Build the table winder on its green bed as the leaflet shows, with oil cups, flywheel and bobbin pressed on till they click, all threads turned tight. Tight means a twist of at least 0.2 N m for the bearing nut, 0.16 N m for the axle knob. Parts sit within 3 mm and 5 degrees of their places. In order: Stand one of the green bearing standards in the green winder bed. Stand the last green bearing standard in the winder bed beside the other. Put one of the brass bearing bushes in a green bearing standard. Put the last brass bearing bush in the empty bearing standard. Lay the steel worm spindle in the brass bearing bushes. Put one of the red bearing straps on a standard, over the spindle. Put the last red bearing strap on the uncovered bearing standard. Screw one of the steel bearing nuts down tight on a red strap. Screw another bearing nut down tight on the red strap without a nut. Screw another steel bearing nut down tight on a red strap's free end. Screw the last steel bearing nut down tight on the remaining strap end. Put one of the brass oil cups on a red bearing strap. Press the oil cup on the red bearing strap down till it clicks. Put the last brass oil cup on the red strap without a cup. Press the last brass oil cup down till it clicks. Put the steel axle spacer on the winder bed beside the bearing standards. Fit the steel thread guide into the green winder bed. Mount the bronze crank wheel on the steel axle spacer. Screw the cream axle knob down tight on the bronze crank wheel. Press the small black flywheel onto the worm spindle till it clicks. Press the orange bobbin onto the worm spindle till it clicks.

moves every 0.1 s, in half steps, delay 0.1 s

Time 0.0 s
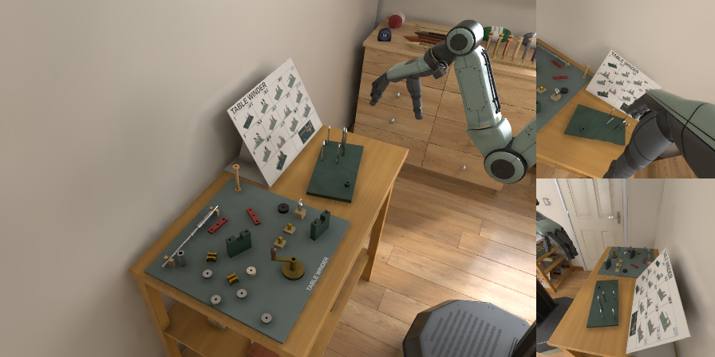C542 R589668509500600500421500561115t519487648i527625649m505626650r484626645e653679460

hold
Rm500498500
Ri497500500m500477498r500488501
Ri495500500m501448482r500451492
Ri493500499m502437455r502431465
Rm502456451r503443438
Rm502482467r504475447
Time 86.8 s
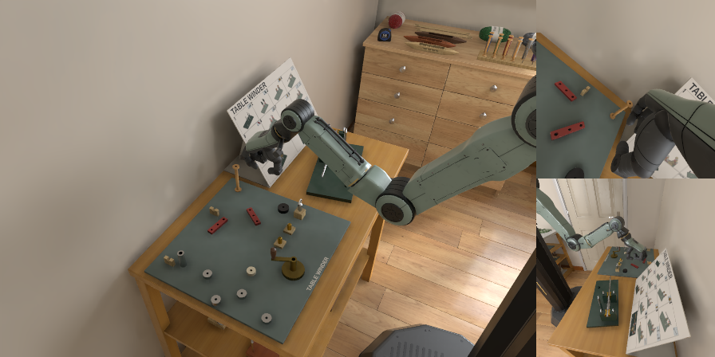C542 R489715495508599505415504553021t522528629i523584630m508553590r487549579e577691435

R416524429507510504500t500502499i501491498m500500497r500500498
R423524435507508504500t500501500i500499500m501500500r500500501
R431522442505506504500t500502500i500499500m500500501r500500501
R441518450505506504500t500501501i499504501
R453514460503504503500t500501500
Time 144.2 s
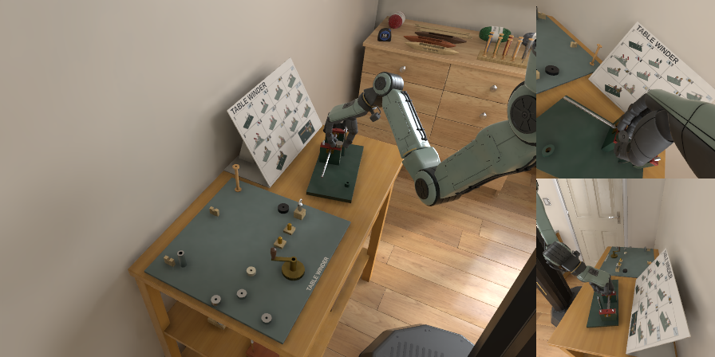C542 R556718537500600500408500538020t519533649i531573650m508571650r487548580e608693453

Rt502522494i498488496m499492495r500501497
Rt503533488i497483494m499486492r500500496
Rt503528490i497485495m499488494
R502500499t504528490i497484494m499488494r500500497
R508500494t505531488i496482493m499486493r500500497
R508500494498508499500t505534486i496480492m500484492r500500497
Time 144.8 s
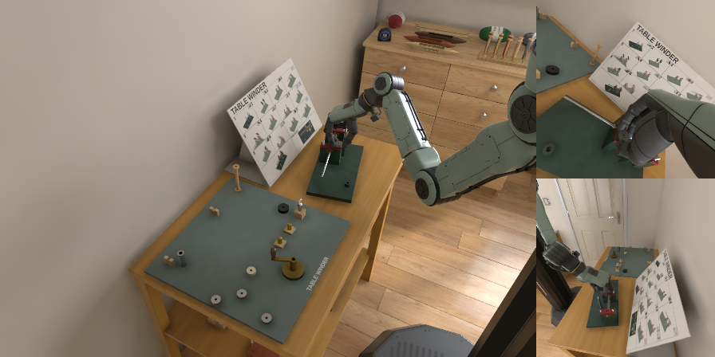C542 R557718536500600500408499538015t518537648i531571650m507571649r487549575e608694452

R507500496498520499500t506535486i496479492m500481491r500501497
R506500493501526498500i496479491r500501497
R506500493501530498500r500501497
R504500495498532499500
R504500495498532499500t509534486m498478489r500501498
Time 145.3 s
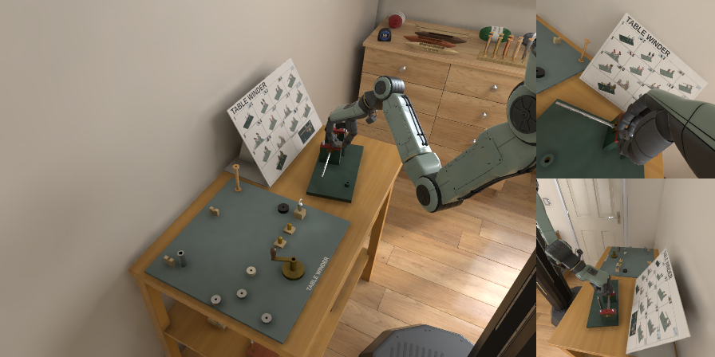C542 R557718536499600500416499554014t516539648i532571650m508574650r487550570e608696448

R505500495499530498500
R505500495501530498500t511534486r500502498
R502500494500530500500t511532486i495478491m502482491
R500500494501530498500
R500500494501530498500
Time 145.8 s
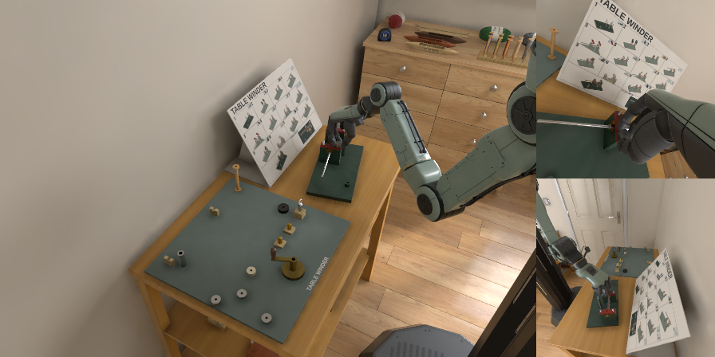C542 R557718536499600500437500577011t519541647i533571650m506572649r487552567e607698442

R500500494498530499500
R500500494498532499500i494478491m500479490
R500500494501532498500
R500500494500524500500
Rt512531487m498477489
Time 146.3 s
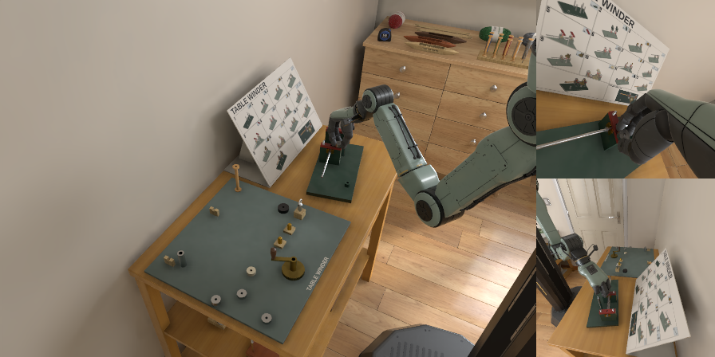C542 R557718536499600501461499592012t515541647i533569650m509574650r487552567e606699439

hold
Rt513531487m497478490
Rt513531486m496479490
R500500494t507516495i496489496m498489496
R501500498t500499500i501500500m502499500
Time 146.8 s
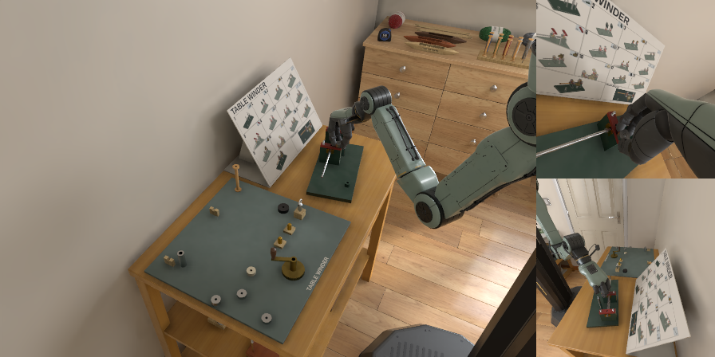C542 R557718536499600501462499593012t515541647i533569650m507574650r487552567e606699439

R500498500498502499500i501501500m503500500
R499500502i500501500m502500500
R499500504t501500500i499501500m501500500
Rt501500500m501501500
R499494502t501497500i500505500m501504499r500500501
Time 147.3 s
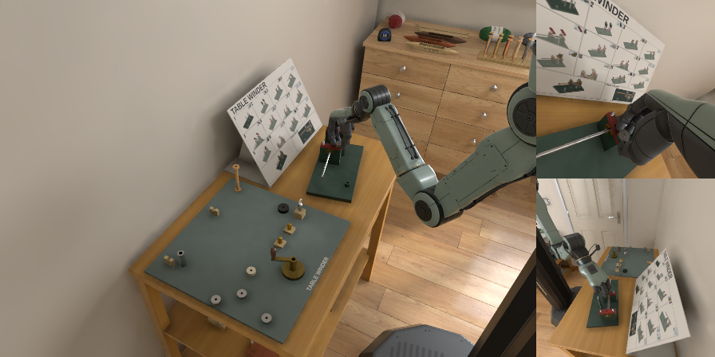C542 R557718536499600500463500593018t515537648i533572650m510577651r487552567e605699440

R499486502t503492500i500511499m499508498r500498505
R500476500t504489501i498513499m498507499r500498506
R500468500t503494501i498507500m498503500r500499506
R500466500t502499501r500499506
R500468500r500499506
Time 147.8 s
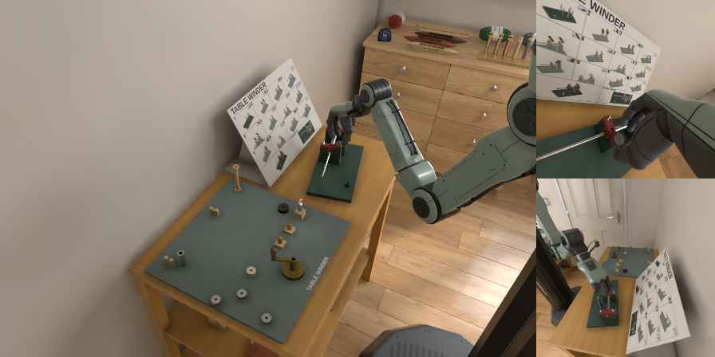C542 R556712536499600500463500593038t519527648i532584650m509584650r487550574e604698442

R500478500i499499500r500499504
R500490500r500499502
hold
hold
R488500482t500501500i500499500m500499500
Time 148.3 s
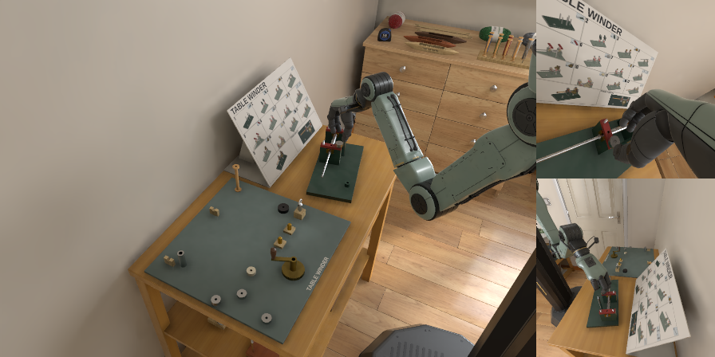C542 R557708536499600500463500593036t519529649i531583650m509584650r487548579e603697444

R477500463500498500500
R466498443501494498500
R457496430501494498500
R449498415500492500500
R441498405498490499500
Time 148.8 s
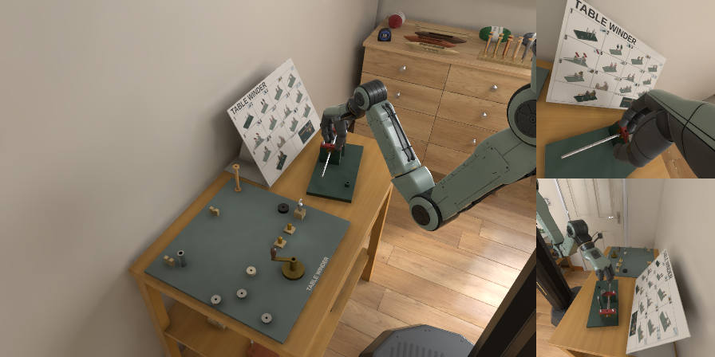C542 R546708520500600501459499591034t520530649i531583650m509583650r487548579e602700435

R439498398498488499500
R438498396498488499500
R436496395498488501500
R436496395498486501500
R436498393498484499500
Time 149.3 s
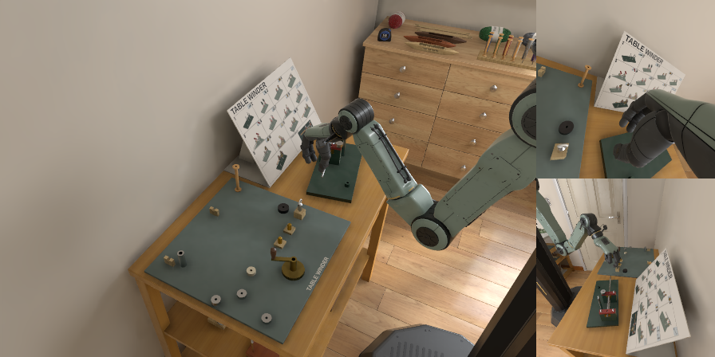C542 R529707491500600500449500586034t520530649i531582650m509583650r487548579e600702423

R436498393498484499500
R436496395498486499500
R435496397498486499500
R436498395498484501500
R436498395498484501500
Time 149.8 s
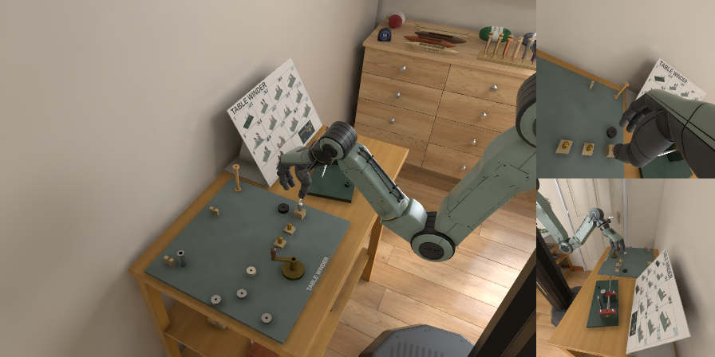C542 R511706461501600500437500578034t520530649i531582650m509583650r487548579e595702415

R438498396499486502500
R436500395500486500500
R436508395498486499500
R438518400498486501500
R443534405498486501500
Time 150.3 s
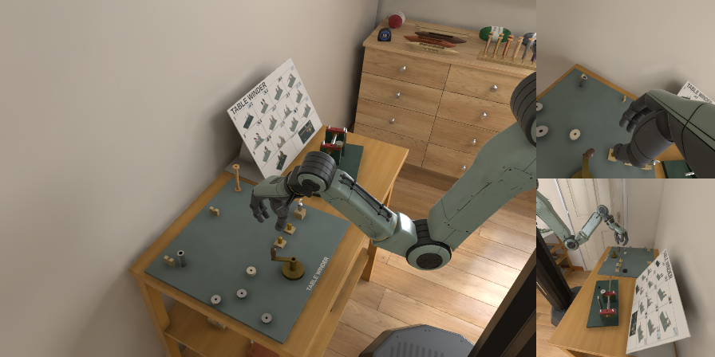C542 R495707434501600501428500569034t520530649i531582650m509583650r487548579e589701409

R449546415498488501500
R456554428498492501500
R463556440499492502500
R470550452499494502500
R477540463498496501500
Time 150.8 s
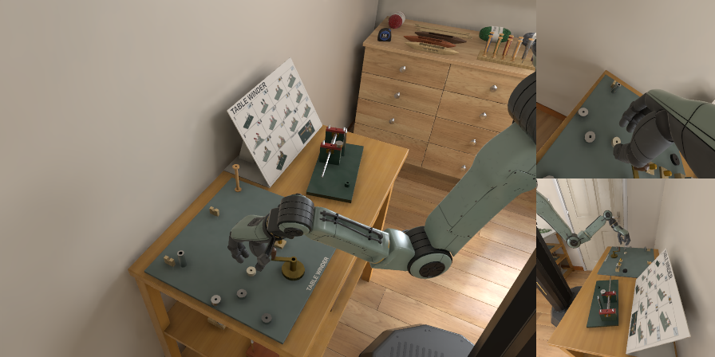C542 R481722412501600501422500562034t520530649i531582650m509583650r487548579e586700402

R481530472498496501500
R486524477
hold
R499504498
hold
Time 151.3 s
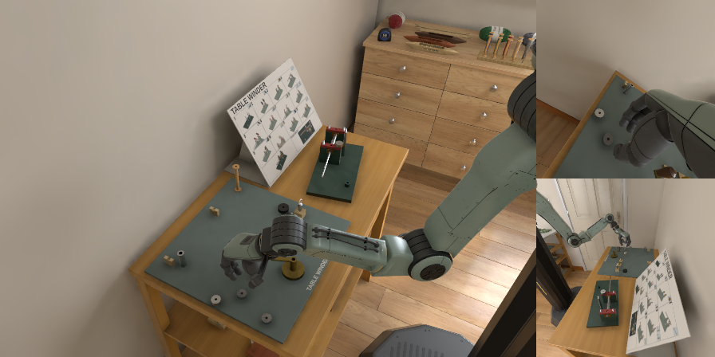C542 R478727407501600500421501561034t520530649i531582650m509583650r487548579e585700401

hold
hold
hold
R499500502
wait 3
R495510495
R491522489
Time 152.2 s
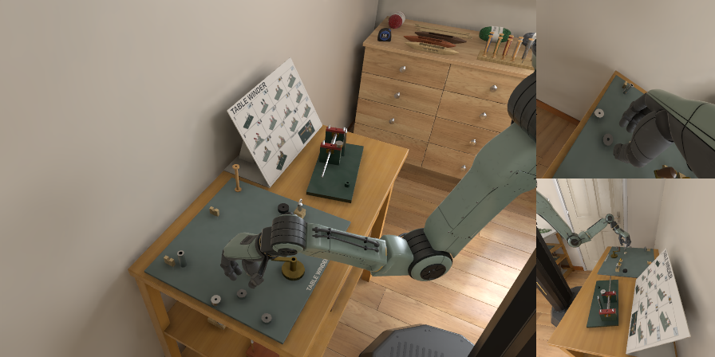C542 R478728407500600500421501561034t520530649i531582650m509583650r487548579e585700401

R491532489502498501500
R494538490
R498536493
R499530498
R500522500
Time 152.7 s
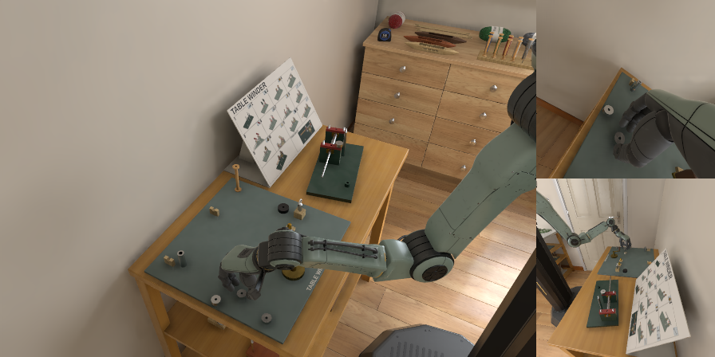C542 R476737405501600501420500560034t520530649i531582650m509583650r487548579e586700400

R500514500
R500508500
hold
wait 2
Rt500504500i500497500m500496500
Rt500505500i500496500m500495500
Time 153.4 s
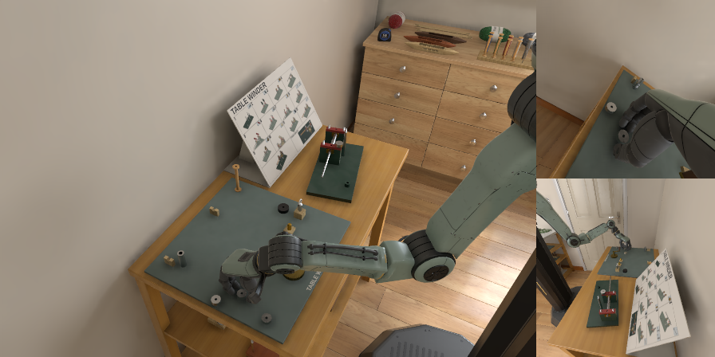C542 R476739405500600501420500560034t520530649i531582650m509583650r487548579e586700400

Rt500505500i500496500m500495500
Rt500505500i500496500m500495500
Rt500504500i500496500m500495500
Rt500505500i500496500m500495500
Rt499500500i500496500m499500500
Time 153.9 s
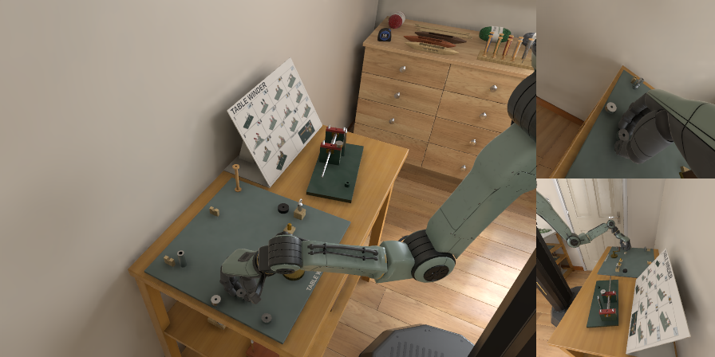C542 R476739405500600501420500560020t520537649i531576650m509575650r487548579e586700400

Rt500504499i500499500m499498499
Rt501509497i499498499m500496498r500500498
Rt501510497i499498499r500500496
R500492500i499496499
R502476501i500495498m500495498r500500496
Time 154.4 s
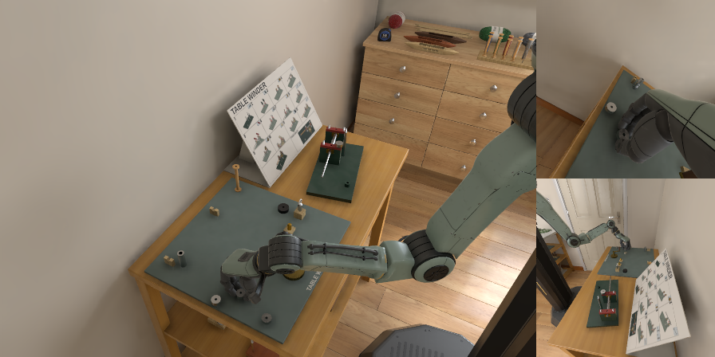C542 R476739405500600501420500560017t520539648i530576650m508574650r487548576e586700400

R506458510r500500497
R513444522t500509498r500500497
R522432539500498500500r500501497
R533426559500496500500t501510497i499495499m499495498r500501497
R541428576500494500500t501512497m499494498r500501497
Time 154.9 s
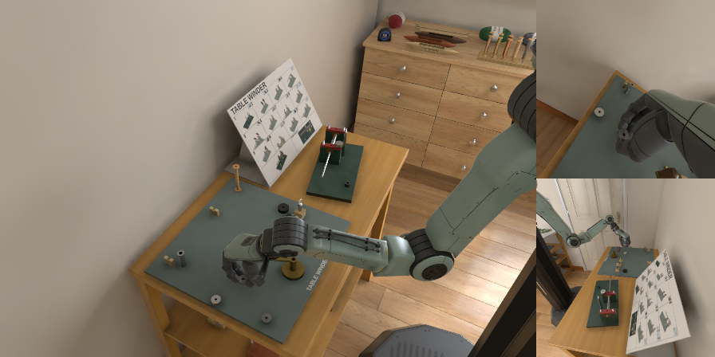C542 R479727410500600501420499560016t519539649i531575649m509573650r487549572e587700402

R548432588501494498500i499494499r500501497
R552438595499494498500r500501498
R555450600501492498500i498493498r500502499
R559464603501492498500
R560476606501492498500
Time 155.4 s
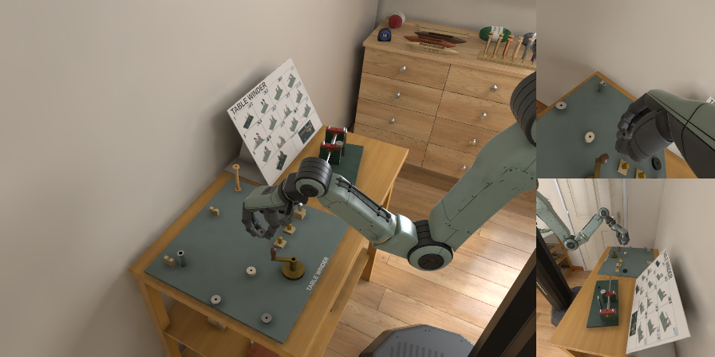C542 R494708437499600500415499553015t520539649i531575650m508573650r487551568e591702412

R561484608501492498500
R561490608501490498500
R559492610500490500500
R559490610502492501500
R561490608502492499500
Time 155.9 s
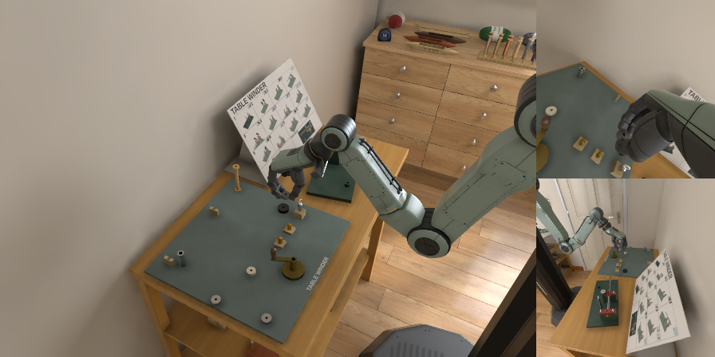C542 R511704467499600500411500545016t520539649i530575650m508573650r487552568e596702423

R561490608501490498500
R561490608501490498500
R561490610500492500500
R559492608500492500500
R561490608502492499500
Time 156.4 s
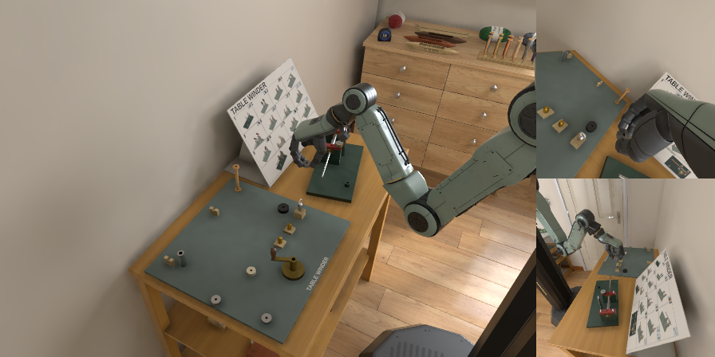C542 R527702495499600500407500538016t520539649i530575650m508573650r487552568e598699435

R561490608502492499500
R560490606501492498500
R559490608500492500500
R559492608502492501500
R560496606502492499500
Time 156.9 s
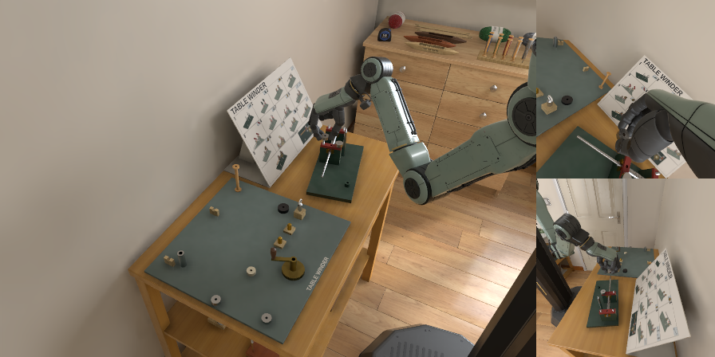C542 R545699528500600499404500529016t520539649i530575650m508573650r487552568e602688459

R557504601502494499500
R553514594502496501500
R546524581502496501500
R538530566502496501500
R528536549
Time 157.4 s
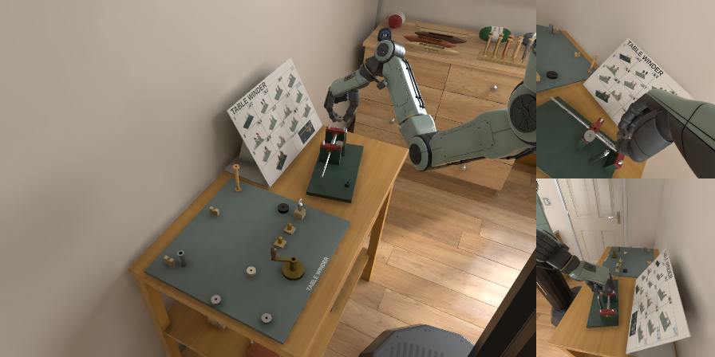C542 R559702552500600499403500523016t520539649i530575650m508573650r487552568e607679473

R516536531502500499500
R508534517502500499500
R502524507
R499512502
hold
